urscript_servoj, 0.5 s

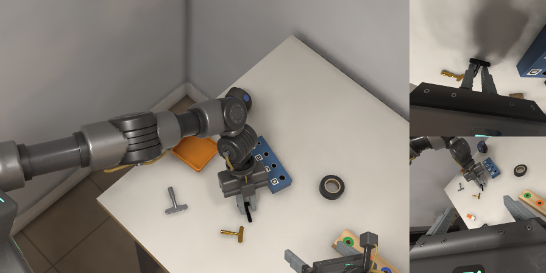R joints 91 47 -78 83 -64 33 -106, 608 -224 268, 9 75 -65, 91 -33 -26, 110. L joints 85 -18 142 29 68 21 141, 638 4 16, -7 -41 -91, 95 -32 6, 17. Torso joints 739. Camera 159 -412 1455, 31 39 -87, 81 -58 3
servoj([1.5862, 0.8224, -1.3638, 1.4496, -1.1254, 0.5770, -1.8429]) # right
rq_move(0) # right
servoj([1.4840, -0.3182, 2.4772, 0.5055, 1.1859, 0.3663, 2.4664]) # left
rq_move(215) # left
set_torso([0.739])

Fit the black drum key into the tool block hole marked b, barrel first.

servoj([1.4917, -0.3287, 2.4625, 0.5330, 1.1852, 0.3434, 2.4648]) # left
rq_move(255) # left
